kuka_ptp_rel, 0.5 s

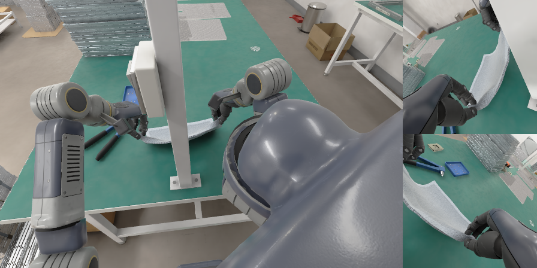R joints 95 34 -38 130 45 -115 1, 291 -431 171, -2 1 -100, 92 -39 -2, 4, tips 15 50 123, 21 68 125, 4 69 125, -13 63 122, -27 65 109. L joints -39 59 -8 64 27 -88 -28, 451 -240 169, 2 -2 -100, -18 98 -2, 6, tips 15 -44 124, 21 -61 126, 4 -70 125, -12 -59 122, -28 -61 110. Torso joints 499. Camera 81 -63 607, 40 -51 -76, -79 -62 0

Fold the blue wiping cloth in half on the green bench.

R: PTP_REL {A1 0.79, A2 1.67, A3 -0.98, A4 0.08, A5 1.63, A6 -0.19, A7 1.45}
R: GRIP(0.0)
L: PTP_REL {A1 0.03, A2 0.18, A3 0.01, A4 0.48, A5 0.12, A6 -0.64, A7 0.14}
L: GRIP(0.0)
